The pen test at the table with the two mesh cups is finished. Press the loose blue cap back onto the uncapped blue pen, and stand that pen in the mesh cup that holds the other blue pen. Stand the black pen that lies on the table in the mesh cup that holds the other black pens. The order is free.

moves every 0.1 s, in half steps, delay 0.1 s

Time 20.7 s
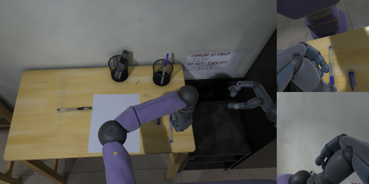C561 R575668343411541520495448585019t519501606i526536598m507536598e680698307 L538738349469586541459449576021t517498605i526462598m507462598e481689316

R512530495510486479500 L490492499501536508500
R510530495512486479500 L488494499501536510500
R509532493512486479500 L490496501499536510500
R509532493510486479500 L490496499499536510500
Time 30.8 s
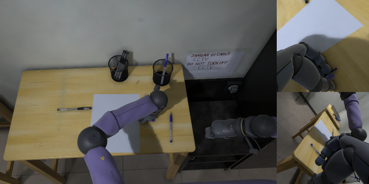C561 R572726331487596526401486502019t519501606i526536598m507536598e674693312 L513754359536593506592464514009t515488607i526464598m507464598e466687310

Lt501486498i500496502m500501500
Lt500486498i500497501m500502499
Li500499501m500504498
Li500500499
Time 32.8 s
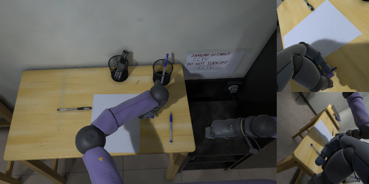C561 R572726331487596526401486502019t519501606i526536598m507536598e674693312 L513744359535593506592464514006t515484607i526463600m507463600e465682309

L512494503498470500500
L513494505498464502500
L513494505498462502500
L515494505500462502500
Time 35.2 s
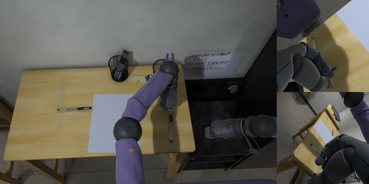C561 R571726331487596526401486502019t519501606i526536598m507536598e673693313 L530741370494596527477472593006t515484607i526463600m507463600e493687319

R462506500493502489500 L513498505500462500500
R452508501492502485500 L513498507500462498500
R448508501490502485500 L513498507498462498500
R450508501490502485500 L513498507498462498500
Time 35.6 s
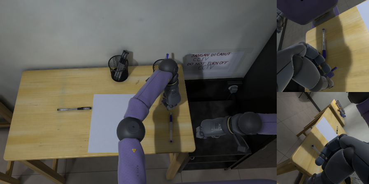C561 R563728332497598521400496504019t519501606i526536598m507536598e663691318 L533741372487596524451473583006t515484607i526463600m507463600e496688319

R450508501490502485500 L515498505498462498500
R450508501490502485500 L513500505500462498500
R450510503492502485500e429488515 L513500505500462498500
R452510503493500487500 L513500507500462498500
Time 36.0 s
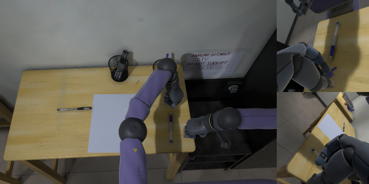C561 R552730333508599513400508506019t519501606i526536598m507536598e648689324 L536742374482597518430474566006t515484607i526463600m507463600e497689319

R454510503493500487500 L515500507500462498500
R458512500493502489500 L515500507500464498500
R462514502495502490500 L515500507500464498500
R466514502495502492500 L513500507498462498500
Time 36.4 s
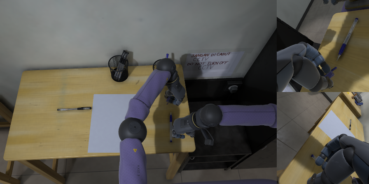C561 R542734333519598507402518506019t519501606i526536598m507536598e631688326 L539742376479597511412476541006t515484607i526463600m507463600e497690319

R470516501495500494500 L513502507498462498500
R474518503498500496500 L513504505500462498500
R480520502 L510518501500466498500
R482518502 L508530497500470498500
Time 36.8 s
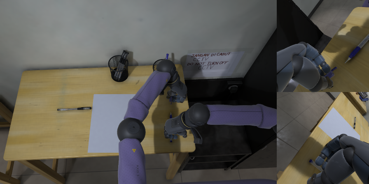C561 R537737334522597504403522505019t519501606i526536598m507536598e624690326 L542744378478597504404477519006t515484607i526463600m507463600e496690319

R486516501 L506534495500480500500
R490510499 L501526494502490500500
R496504498 L499512494
R500500498 L500502496
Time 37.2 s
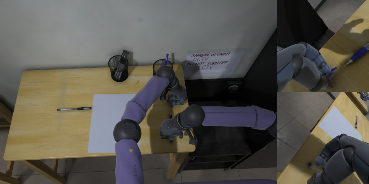C561 R534741335522597505403522505019t519501606i526536598m507536598e621692326 L542751378478597502403478506006t515484607i526463600m507463600e493693319

L500498496500500500500
hold
R500498498500500498500
R494506501497500492500
R486518503494500484500
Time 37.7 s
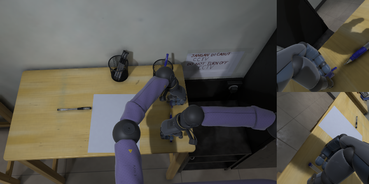C561 R534741335522597504403522505019t519501606i526536598m507536598e621692326 L542751377478598502403478506006t515484607i526463600m507463600e492693319

R482532504492500479500
R484538504492500477500
R496536502
R506528497500500496500e494530499
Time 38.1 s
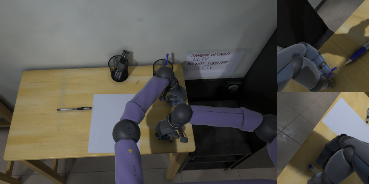C561 R531747336536593499407536504019t519501606i526536598m507536598e610695324 L542751377478598502403478506006t515484607i526463600m507463600e492693319

R512518499e506528503
R510508497500502500500 Le510500503
R506500497
R504498498 L502494498500500500500
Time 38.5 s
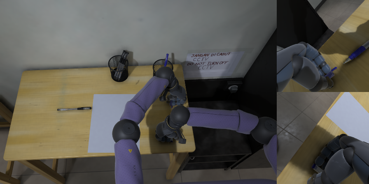C561 R532752336538593498407538504019t519501606i526536598m507536598e610699324 L542751377478597501403478506006t515484607i526463600m507463600e492693319

L502498496
hold
Ri500502501
hold
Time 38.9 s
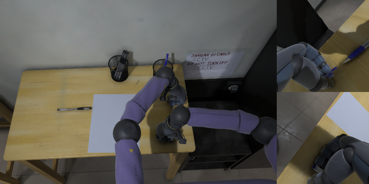C561 R533752336538593498408538504019t519501606i526536598m507536598e610699324 L542751377478597501403478506006t515484607i526463600m507463600e492692319

Ri500503501
hold
R502498500i500504502
hold
Ri500504502
Rm500499500
Rm500498500
R502500498
R502502498
R502504498m500497499
Ri500505503m500497499
hold
Ri500507504
Ri500508504m500498500
Rt502520500i500509505
Rt502525500m500499501
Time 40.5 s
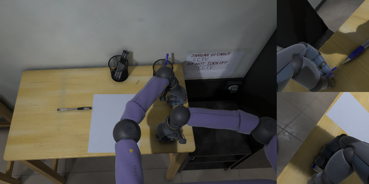C561 R533752336538593498407538505018t519502606i526535597m507535597e610699324 L542751377478597501403478506006t515484607i526463600m507463600e493692319

Rt502526499i500510506
Rt502524497i500511506m500499501
Rt501526494
Rt501525494i500509504m500497499 L500498498
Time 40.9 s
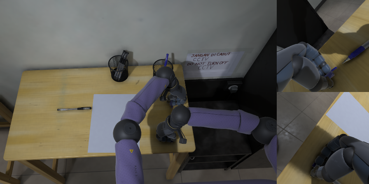C561 R533752336538593498408538505003t521519607i526538599m507537599e610699324 L542751377478597501403478506006t515484607i526463600m507463600e493692319

Ri500508503m500494497
Ri500505501m500492495
Ri500503500m500490493
Ri500501499m500488492
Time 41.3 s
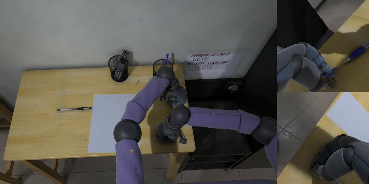C561 R533752336538592498408538505002t521521607i526539599m507539599e610698324 L542751377478597501403478506006t515484607i526463600m507463600e493692319

Ri500499499
Ri500498499
Ri500497499m500489494
R502500498
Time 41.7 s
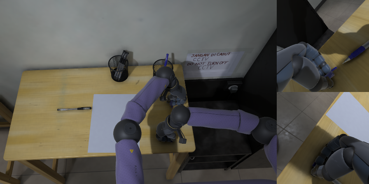C561 R533752336538592498408538505001t521520607i526537598m507537598e610698324 L542751377478597501403478506006t515484607i526463600m507463600e493692319

R502490498i500497499m500489494
R502486498
Ri500497497
hold
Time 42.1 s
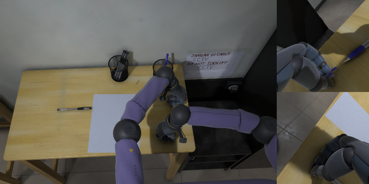C561 R533750336538593498408538505001t520520607i526537599m507537599e610698324 L542751378478597501403478506006t515484607i526463600m507463600e493692319

hold
L503502490500502500500
L506506481
L505506475
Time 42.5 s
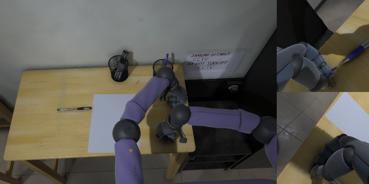C561 R533750336538593498408538505001t520520607i526537599m507536599e610698324 L543751376478598501403478507006t515484607i526463600m507463600e492692319

L505502475
L504500479
L502500484
hold
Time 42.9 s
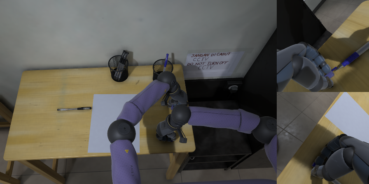C561 R533750336538593498408538505001t520520607i526537599m507536599e610698324 L544753372478597502403478507006t515484607i526463600m507463600e488691318

hold
hold
L501498490
L500498480
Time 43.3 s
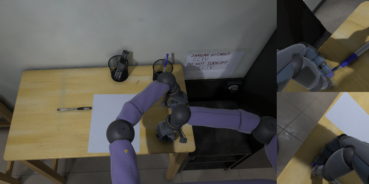C561 R533750336538593498408538504001t520520607i526537599m507536599e610698324 L544753372478598501403478507006t515484607i526463600m507463600e487691318

L498498476
L497498474
L500498476
L500498478
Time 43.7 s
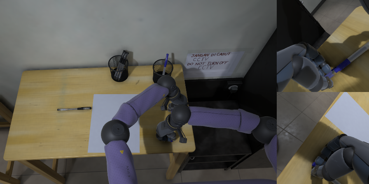C561 R533750336538593498408538504001t520520607i526537599m507536599e610698324 L543753367478597502403478507006t515484607i526463600m507463600e483690317

L501496486
hold
hold
L502498498
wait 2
R502502498
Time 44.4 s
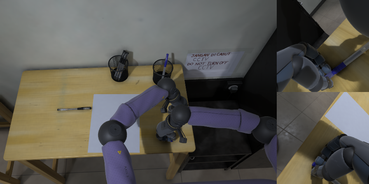C561 R533750336538593498408538505001t520520607i526537599m507536599e610698324 L543753365478598501403478507006t515484607i526463600m507463600e481689316

R502508498
hold
R500502498
hold
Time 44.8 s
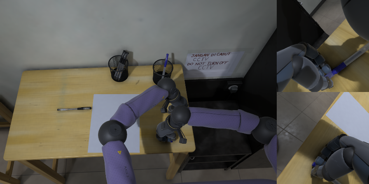C561 R533752336538593498408538505001t520520607i526536599m507536599e610699324 L543753365478598501403478507006t515484607i526463600m507463600e481689316

R502500498500498500500
hold
hold
Rt500506498i500500499m500499499
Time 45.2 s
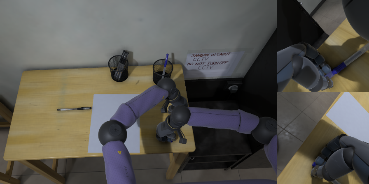C561 R533752336538593498408538504001t520520607i526536599m507536599e610699324 L543753365478598501403478507006t515484607i526463600m507463600e481689316

Rt499484498m500499498
Rt498477497i500500498m500498497
Rt499478497
Rt498486498i500501500m500499499
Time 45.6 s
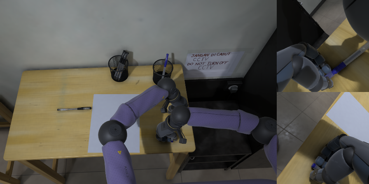C561 R533752336538592498408538504011t520509606i526536597m507536597e610699324 L543753365478598501403478507006t515484607i526463600m507463600e481689316

Rt498497499i500501501m500500501
Rt499501501i500501502
Rt500504501
Rt499504501
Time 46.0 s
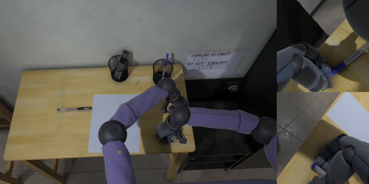C561 R533752336538593498408538504023t518497605i526536597m507536597e610699324 L543753365478597501403478507006t515484607i526463600m507463600e481689316

Rt499503500
hold
hold
hold
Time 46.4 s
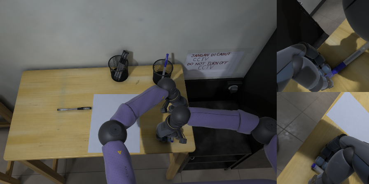C561 R533752336538593498408538504019t517501606i526536598m507536598e610699324 L543753365478598501403478507006t515484607i526463600m507463600e481689316

Lt500504499i500501500m500501500
Rt500501500 Lt500508499i500501500m500501500
Lt499511500i500500499m500500499
Lt500511499i500499500m500499500
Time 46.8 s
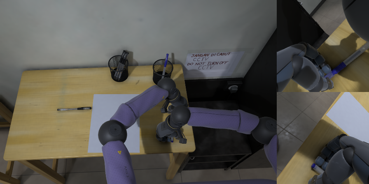C561 R533752336538593498408538504019t517501605i526536598m507536598e610699324 L543753365478598501403478507008t515487606i526463600m507463600e481689316

Lt499509499i500499500m500499500
L500498498t499508499
Lt499504499
hold
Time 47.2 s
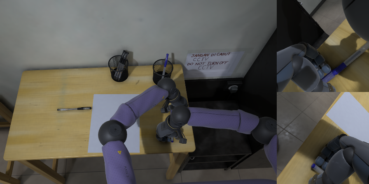C561 R533752336538593498408538504018t517502605i526536598m507536598e610699324 L543753365478598501403478507020t514498605i526462599m507462599e481689316

Lt500499500
hold
hold
R500490498 L504492498
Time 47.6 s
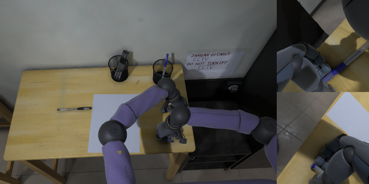C561 R533752336538593498408538504018t517502605i526536598m507536598e610699324 L543753365478598501403478507021t514499605i526462599m507462599e481689316

R497484494 L504488502
R497480486500500502500 L505482510500500504500t500501500
R498482478 L504482518501498508500
R503486472500500504500 L501486526501496514500
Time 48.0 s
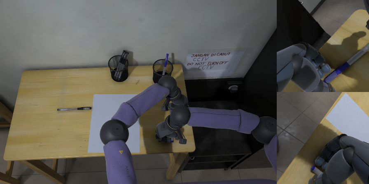C561 R532749334537593498407537504018t517502605i526536598m507536598e610698324 L543751367476597501403476507021t514499605i526462599m507462599e483688317

R509494467501500506500 L493494533502494516500
R515500466 L487502533501496512500
R517504468 L483508530501496508500
R516508480 L484508516
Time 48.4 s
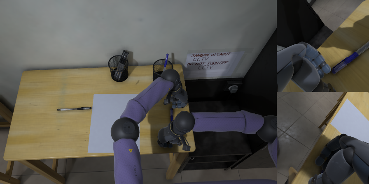C561 R534749328535594499406535504018t517502605i526536598m507536598e614697325 L541750374467595501406467503022t514500605i526462599m507462599e491688318

R513510493500498502500 L488510503500500502500
R506510497 L492510499
R502508498500500500500 L498506498
L502500496
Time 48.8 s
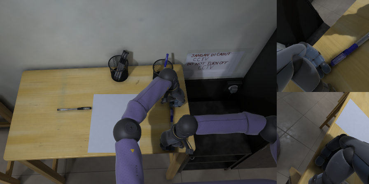C561 R536751327534594499406534503018t517502605i526536598m507536598e617699325 L539753376466594501406466503022t514500605i526462599m507462599e493690319

L502498496
hold
hold
R502498502 L501498494
R500498504 L503498490
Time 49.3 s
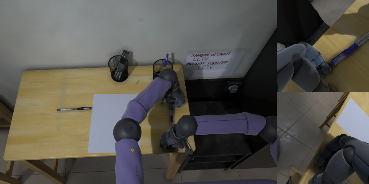C561 R536752326534594499406534503018t517502605i526536598m507536598e617699325 L539753376466594501406466503022t514500605i526462599m507462599e493691319

R500496504 L501496486
R500496504 L500496484
R503498506 L500496484
R503498506 L501498488
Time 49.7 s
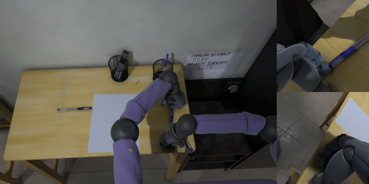C561 R536752328534594499406534503018t517502605i526536598m507536598e617699325 L539753374466594501406466503022t514500605i526462599m507462599e491690318

R503498508 L501498488
R503498510i500502501 L501498486
R503498512
Ri500503501 L502500484
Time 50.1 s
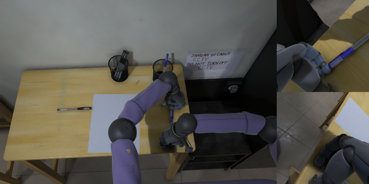C561 R536752328534594499406534503018t517502605i526536598m507536598e617700325 L539753373466594502406466502022t514500605i526462599m507462599e489689318

R503498512i500504502m500500501
hold
Ri500505503m500500501
Ri500505503m500500501
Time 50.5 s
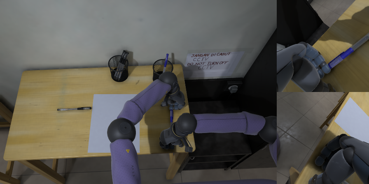C561 R536752328534594499406534503019t517502605i526536598m507536598e616700325 L539753373466594502406466502022t514500605i526462600m507462600e488689318

hold
R503498508m500499500e500496500 L503502492
R504498502 L504502498
R503498494m500498499 L504500504
R501496490i500504501m500497498 L503496508
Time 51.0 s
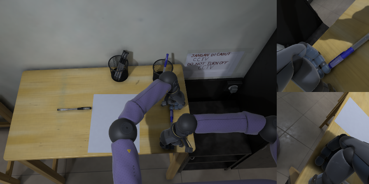C561 R536752328534594499406534503019t517502605i526537599m507537599e617699325 L539753373466594501406466503022t514500605i526462600m507462600e489689318

R501490488m500496497 L501490506
R501480486i500501500m500498498 L500482502
R500464484i500500499m500499499 L508470495
R500452480i500500501m500499500 L513464487
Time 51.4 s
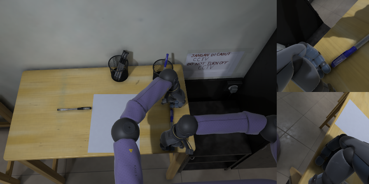C561 R536749326534594499406534503019t517502605i526537598m507537598e617698325 L540751375466594501406466503022t514500605i526462600m507462600e491689318

R500444478i500500501 L517468470
R500444478 L518476462
R498464484 L511486473
L505494489
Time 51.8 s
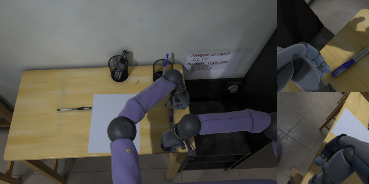C561 R536738322534594499406534504019t517502605i526536598m507536598e617692325 L543745369466594501406466503022t514500605i526462600m507462600e489684318

R502498498
hold
R502496498 L501498494
L505504485
